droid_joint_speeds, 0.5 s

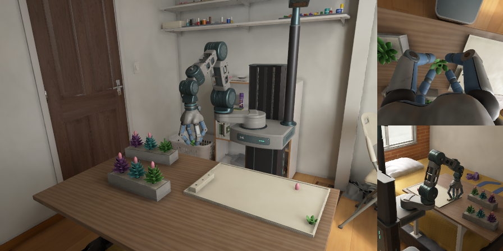R joints 66 -64 8 120 -3 54 -56, 437 -153 141, -4 3 -100, 56 83 0, 42, tips 0 -29 158, 29 0 157, 0 32 157, -29 0 157. Torso joints 584. Base. Camera 1450 539 601, -78 -55 -30, -57 82 -4

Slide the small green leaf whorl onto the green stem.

[0.26, 0.29, 0.23, -0.49, 0.03, 0.25, -0.41, 0.83, 0.000, 0.000, 0.000, 0.000, 0.000, 0.000, 0.000, 0.000, 0.000, 0.000, 0.000, 0.000, 0.001, 0.000, 0.000, 0.000]
